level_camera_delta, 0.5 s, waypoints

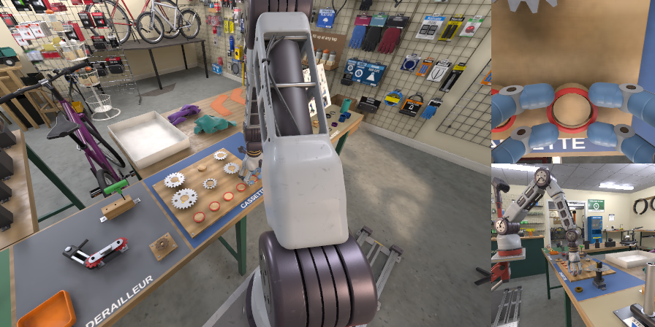R 33 620 588, 1 100 0, 72 0 69, 25, tips 19 -21 130, 18 20 130, -18 19 130, -18 -20 130. Base. Camera 631, 0 67 74, 100 0 0

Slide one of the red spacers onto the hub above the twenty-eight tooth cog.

R509435525500500500485t500504498i500490495m500491496r500509496
